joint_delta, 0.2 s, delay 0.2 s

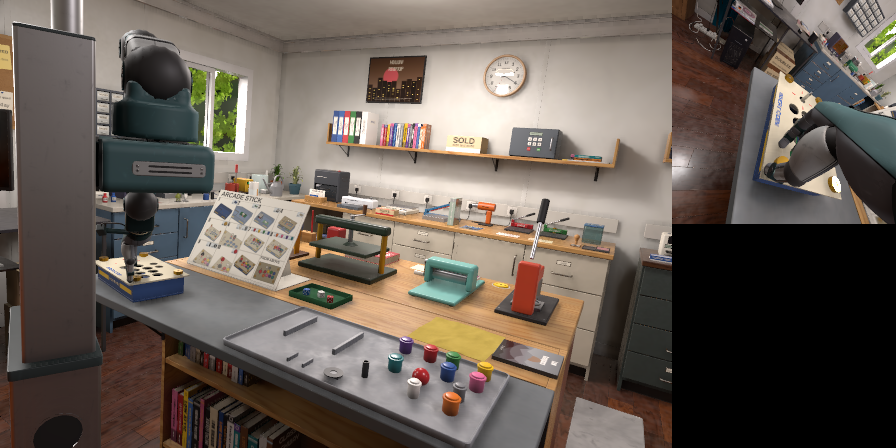R joints -83 68 126 -51 0, 94 396 77, 0 1 -100, 12 99 1, 16, tips 16 25 125, 15 69 125, 6 43 74. Torso joints 860. Base. Camera -138 -836 452, 58 80 -16, 82 -57 9

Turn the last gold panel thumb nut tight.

R521502508490501500t499500500i500500500m500500500 B500500500
